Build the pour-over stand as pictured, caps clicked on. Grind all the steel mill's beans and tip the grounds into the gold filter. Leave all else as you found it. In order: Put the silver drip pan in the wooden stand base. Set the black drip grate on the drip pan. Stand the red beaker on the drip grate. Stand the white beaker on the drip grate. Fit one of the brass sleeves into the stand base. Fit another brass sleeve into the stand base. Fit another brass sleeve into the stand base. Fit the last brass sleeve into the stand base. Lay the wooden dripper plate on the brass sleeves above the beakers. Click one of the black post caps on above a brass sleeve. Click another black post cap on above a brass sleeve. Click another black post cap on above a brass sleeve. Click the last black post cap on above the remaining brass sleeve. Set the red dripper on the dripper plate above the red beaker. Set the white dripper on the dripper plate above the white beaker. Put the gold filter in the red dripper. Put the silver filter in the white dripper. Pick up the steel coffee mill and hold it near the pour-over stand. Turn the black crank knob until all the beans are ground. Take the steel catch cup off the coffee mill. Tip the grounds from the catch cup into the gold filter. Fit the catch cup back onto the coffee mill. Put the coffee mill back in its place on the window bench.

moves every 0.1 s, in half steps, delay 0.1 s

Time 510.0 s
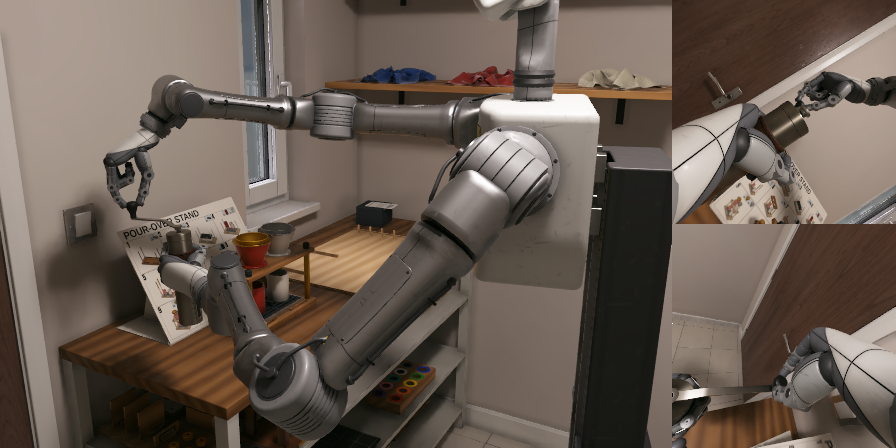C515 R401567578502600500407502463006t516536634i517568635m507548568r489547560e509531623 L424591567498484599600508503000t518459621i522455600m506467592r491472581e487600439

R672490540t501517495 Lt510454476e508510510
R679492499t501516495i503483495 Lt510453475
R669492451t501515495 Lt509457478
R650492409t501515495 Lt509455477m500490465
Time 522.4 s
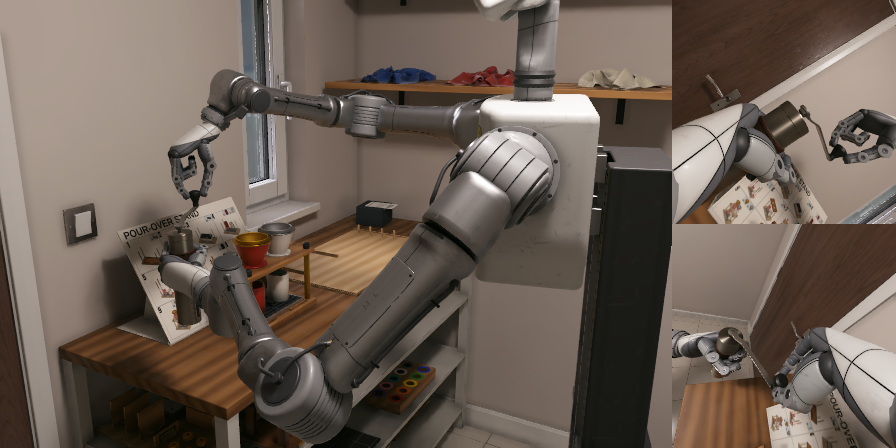C515 R430566584506600496407504463009t516533634i517569635m507548568r489546561e527534644 L424590566498483598599510504000t518459621i522455599m506467592r491472581e489602440

R634488396500500498500t501516495 Lt510454476
R606488362t501516495 Lt510453475
R558492336t501516495 Lt509457478
R515494324t501515495 Lt509455477
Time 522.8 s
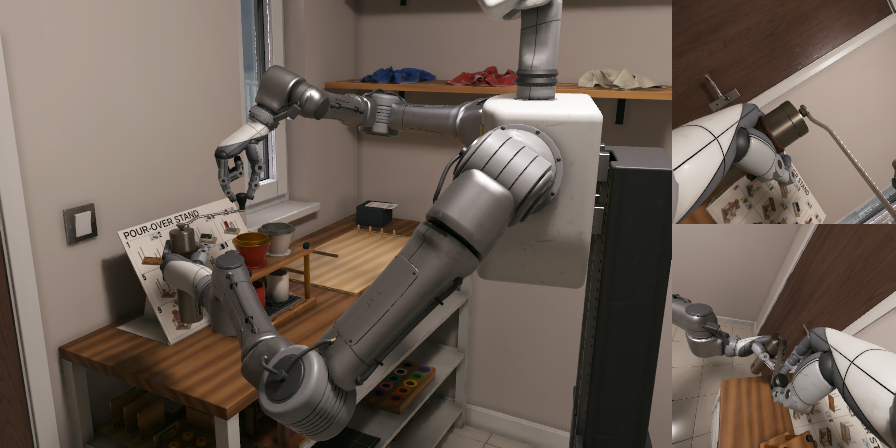C515 R456564562505600496407504464008t516534633i517569635m507548568r489547560e524533641 L425589567498482598599510504000t518459621i522455599m506467592r491472581e489602440

R467496328t501515495 Lt510454476
R431496340t501515495i502482494 Lt510453475
R393498369t501514495e417488359 Lt509457478
R365500401t501514496e435486365 Lt509455477
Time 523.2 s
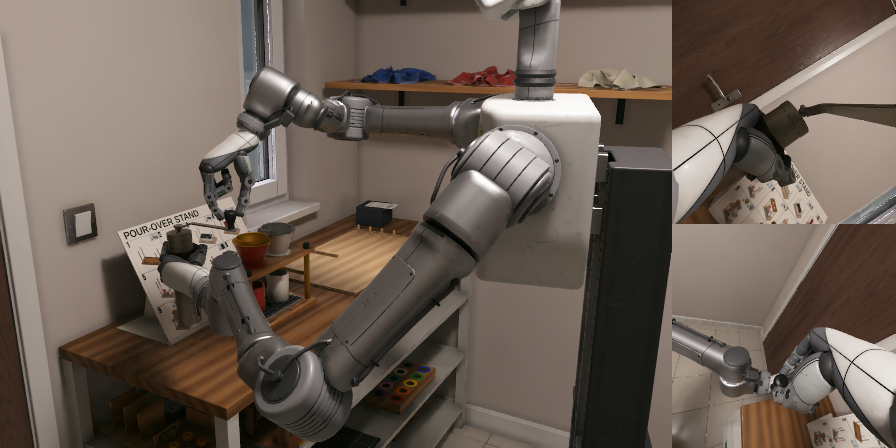C515 R446564528507600497407506463008t516534633i516569635m507548568r489547560e504531613 L424590566498483598599509504000t518459621i522455599m506467592r491472581e489601439

R343504448t501516495e452488380 Lt510454476
R335506491t501517495 Lt510453475
R345508538t501519494i502487496 Lt509457478
R364508569t501519494 Lt509455477
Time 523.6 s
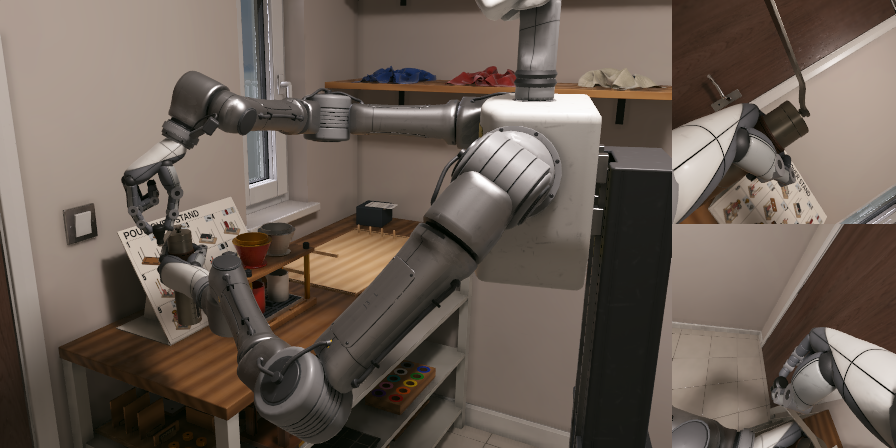C515 R414566518509600497407507463009t516532634i517566634m507548568r489547560e496528589 L423590565498482598600509504000t518459621i522455599m506467592r491472581e489602440

R395504589t501519494 Lt510454476
R428502599t501519494 Lt510453475
R447502602t501519494 Lt509457478
R463502615t501518494 Lt509455477
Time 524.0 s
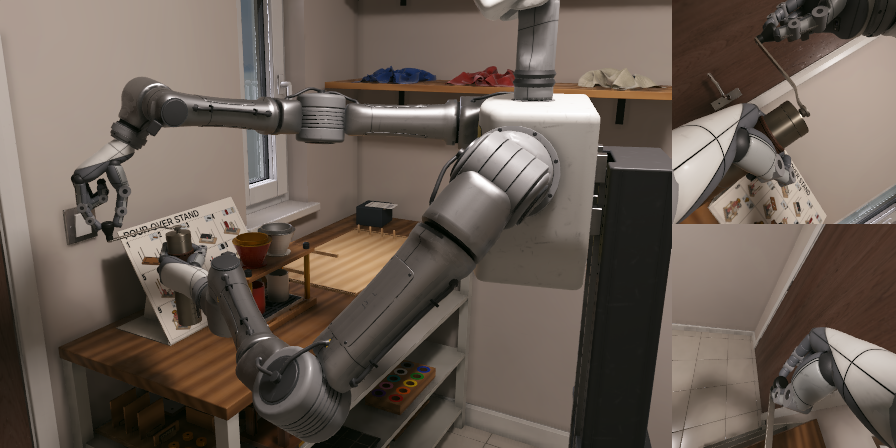C515 R394567533508600496407506463008t516533634i517566634m507548568r489547560e495527581 L424590566498482598600508503000t518459621i522455600m506467592r491472581e489602440

R489504640t501519494 Lt510454476
R518502660t501518495e515508612 Lt510453475
R551500649t501518494e533520656 Lt509457478m499490465
R575498629t501518494i502486495e547526657 Lt509455477
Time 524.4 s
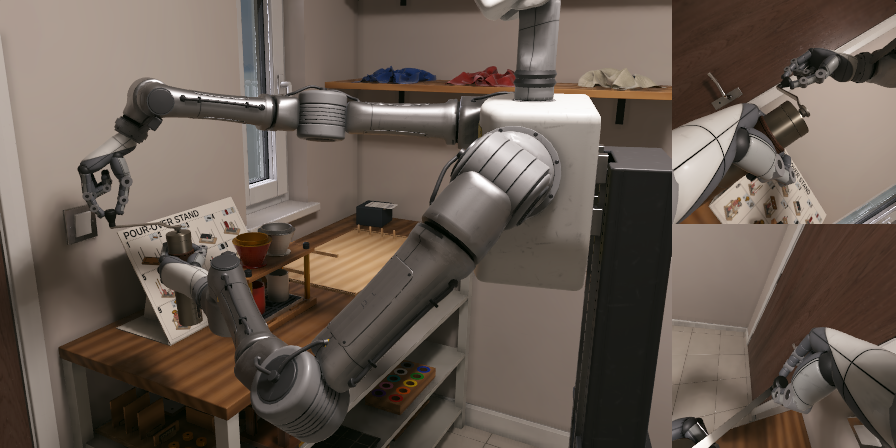C515 R391568563507600496407505463008t516533634i517566635m507548568r489547560e498528600 L424591566498483599600508503000t518459621i522455600m506467592r491472581e488601439

R598494603t501518494e563526649 Lt510454476
R626492581t501517495e583522651 Lt510453475e503506507
R650490557t501517495i503484495e597520641 Lt509457478
R669490522t501516495e602512622 Lt509455477e504504511
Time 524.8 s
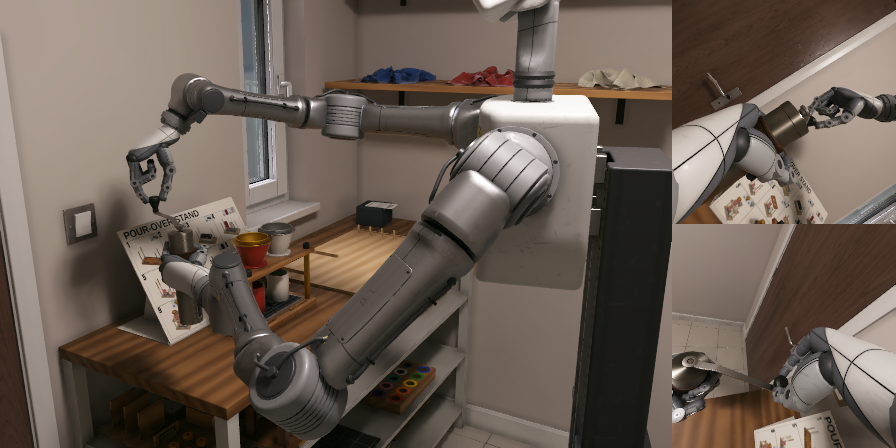C515 R412566583505600496407503463007t516535633i516568635m507548568r489547560e516533633 L424590566498484599600509503000t518459621i522455600m506467592r491472581e488601439

R674490480t501515495e593506594 Lt510454476
R664492434t500515495e561502556 Lt510453475
R639490393t500515495e521496518 Lt509457478
R604494358t501516495 Lt509455477
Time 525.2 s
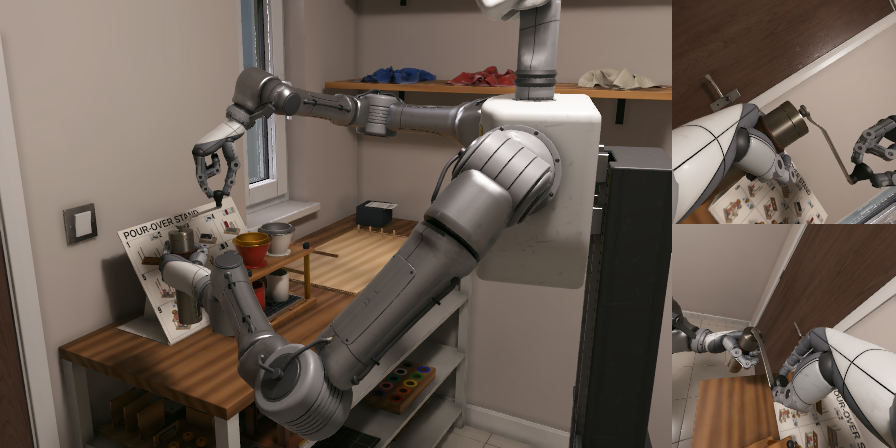C515 R445564577504600496407502464008t516534633i517568635m507548568r489547560e530533647 L424590566498483599599510504000t518459621i522455599m506467592r491472581e489602440

R564494335t501516495 Lt510454476
R519496325t501516495 Lt510453475
R476498327t501517495 Lt509457478
R432500344t501517495 Lt509455477
